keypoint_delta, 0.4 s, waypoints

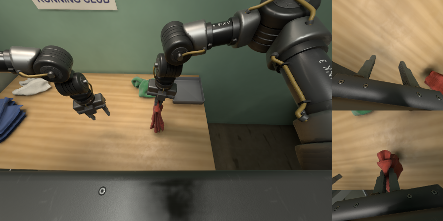R -37 453 332, -22 98 0, 98 22 -3, 9. L -318 509 300, 1 100 0, 94 -1 35, 59. Base. Head 0 57. Camera 1517, 0 84 54, 100 0 0

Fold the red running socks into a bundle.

R531527498485493502476495502 L501500500
